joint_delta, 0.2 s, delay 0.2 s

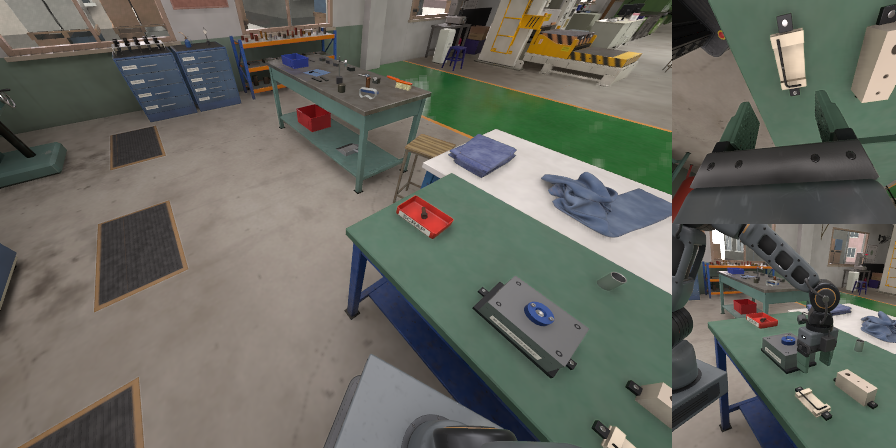R joints 63 16 110 1 53 -126, 249 -369 150, 1 0 -100, 89 -46 1, 70. Torso joints 507. Base. Camera 10 204 684, 60 32 -73, 47 -88 0

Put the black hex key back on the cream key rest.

R500491493500517500500 B500500500
